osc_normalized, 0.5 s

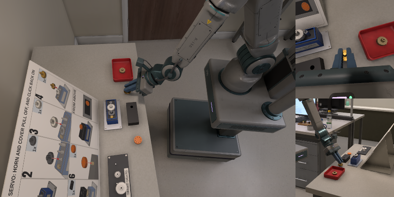R 562 114 37, 72 -1 -70, -1 -100 0, 9. Camera 512 528 688, -5 -50 -87, -99 -5 9

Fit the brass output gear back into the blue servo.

[0.173, 0.276, 0.355, 0.002, 0.003, -0.048, 1.00]
